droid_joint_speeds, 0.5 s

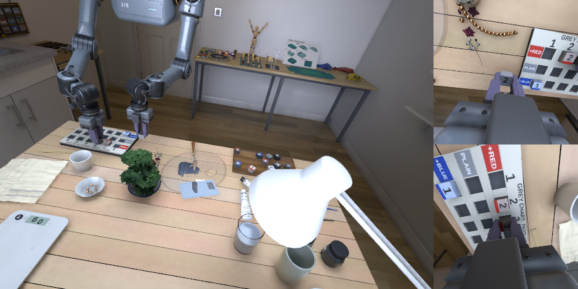R joints 32 -4 -24 51 -52 -78 -15, 526 -44 42, 0 0 -100, 100 -3 0, 24. L joints 9 -4 -6 86 -29 -96 33, 471 135 71, 0 0 -100, -5 -100 0, 24. Torso joints 521. Base. Camera 1196 492 616, -80 -2 -59, -12 98 13

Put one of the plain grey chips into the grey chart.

[0.01, 0.01, -0.03, -0.03, 0.03, 0.03, -0.01, 0.58, 0.00, 0.00, 0.00, 0.00, 0.00, 0.00, 0.00, 1.00, 0.000, 0.000, 0.000, 0.000]
